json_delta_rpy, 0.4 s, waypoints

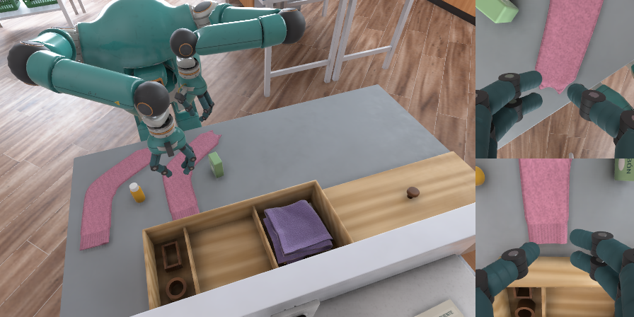R 561 10 162, 0 1 -100, -7 100 1, 28, tips 0 -23 145, 12 22 147, -12 22 147. L 355 111 162, -1 -1 -100, -67 -74 1, 23, tips 0 20 145, 12 -20 146, -12 -19 146. Base. Camera 1089 50 767, -64 16 -75, 30 95 -5

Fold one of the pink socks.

{"right": {"position": {"x": 11.7, "y": 5.2, "z": -30.0}, "rotation": {"roll": -0.2, "pitch": -0.1, "yaw": -0.2}, "grip": 0.15, "thumb": {"thumb_x": 0.0, "thumb_y": 4.1, "thumb_z": -1.0}, "index": {"index_x": 0.0, "index_y": -3.1, "index_z": -0.5}, "middle": {"middle_x": 0.0, "middle_y": -3.1, "middle_z": -0.5}}, "left": {"position": {"x": -4.3, "y": 13.3, "z": -29.9}, "rotation": {"roll": 0.0, "pitch": 0.0, "yaw": -0.5}, "grip": 0.19, "thumb": {"thumb_x": 0.0, "thumb_y": 0.4, "thumb_z": -0.2}, "index": {"index_x": 0.0, "index_y": -0.1, "index_z": -0.1}, "middle": {"middle_x": 0.0, "middle_y": -0.1, "middle_z": -0.1}}, "base": {"forward": 0.1, "left": 0.2, "turn_left": 0.0}}
